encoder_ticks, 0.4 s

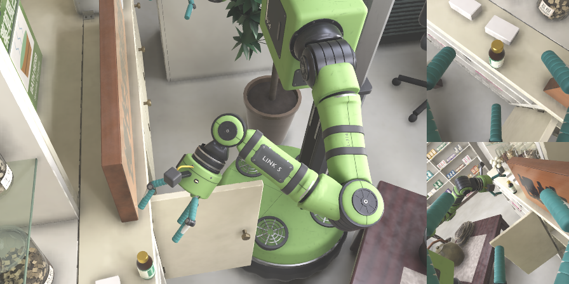R joints 28 41 -3 144 -87 57 -3, 369 -51 1144, 31 95 -7, 95 -32 -2, 102. L joints -3 69 11 136 29 -93 -83, 455 448 974, 64 46 -61, 75 -52 40, 102. Torso joints 671. Camera 424 866 1763, -10 -61 -79, -99 17 0
2361,2511,2018,3684,1056,2700,2012,102,2010,2830,2171,3597,2379,995,1102,102,671

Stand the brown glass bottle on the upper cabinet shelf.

2362,2511,2017,3684,1055,2700,2013,102,1985,2822,2181,3565,2388,1040,1072,65,671
